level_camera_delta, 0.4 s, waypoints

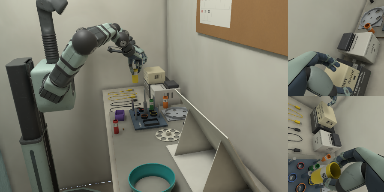R -60 334 1266, 1 100 0, 61 0 79, 23, tips 13 20 104, 20 57 106, 5 55 105, -8 36 47. L -48 373 1652, 1 100 1, -97 1 25, 48, tips 12 -9 104, 20 -70 105, 5 -70 105, -8 -34 55. Base. Camera 620, -2 35 94, 100 5 0

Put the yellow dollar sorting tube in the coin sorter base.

R574537508500507500486t502516496i499490498m500494498r500500500 L500500500500500500501t500500500i500500500m500500500r500500500
